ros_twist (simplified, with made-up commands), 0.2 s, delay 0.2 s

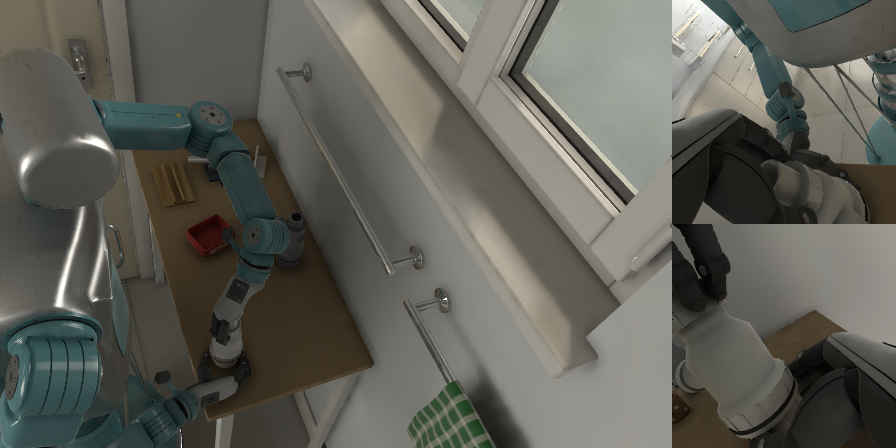R 338 -58 780, 35 88 -31, 93 -37 0, 51, tips 16 12 124, 21 78 125, 4 79 125. L 339 -51 903, 0 0 -100, 67 75 0, 41, tips 16 -16 124, 21 -72 125, 3 -71 125. Base. Camera 184 -605 1949, 34 56 -76, 93 -31 19

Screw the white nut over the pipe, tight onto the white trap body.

right_twist: {linear: {x: 0.000, y: 0.000, z: 0.000}, angular: {x: 0.00, y: 0.00, z: 0.00}}
right_gripper: {position: 0.037}
right_thumb: {thumb_x: 0.000, thumb_y: 0.000, thumb_z: 0.000}
right_index: {index_x: 0.000, index_y: 0.000, index_z: 0.000}
right_middle: {middle_x: 0.000, middle_y: 0.000, middle_z: 0.000}
left_twist: {linear: {x: 0.005, y: 0.002, z: 0.004}, angular: {x: 0.01, y: 0.00, z: -1.28}}
left_gripper: {position: 0.026}
left_thumb: {thumb_x: 0.000, thumb_y: 0.000, thumb_z: 0.000}
left_index: {index_x: 0.000, index_y: 0.000, index_z: 0.000}
left_middle: {middle_x: 0.000, middle_y: 0.000, middle_z: 0.000}
cmd_vel: {linear: {x: 0.000, y: 0.000}, angular: {z: 0.00}}
